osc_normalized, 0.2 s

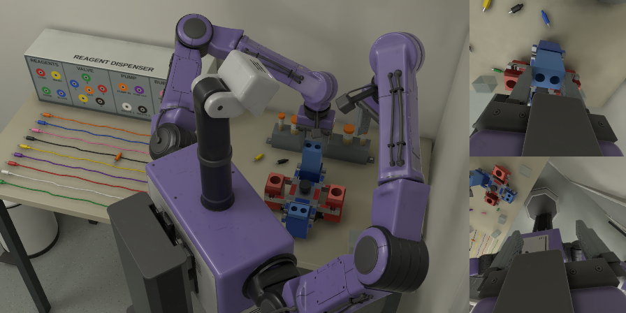R 333 -131 560, 0 0 -100, 0 -100 0, 94. L 460 221 184, 0 0 -100, 70 -72 0, 50. Base. Camera -307 -727 1414, 33 60 -72, 87 -50 -2

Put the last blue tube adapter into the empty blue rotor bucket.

[0.000, 0.000, 0.000, 0.000, 0.000, 0.000, -1.00, -0.001, -0.002, -0.006, 0.000, 0.000, 0.000, 0.16, 0.000, 0.000, 0.000]
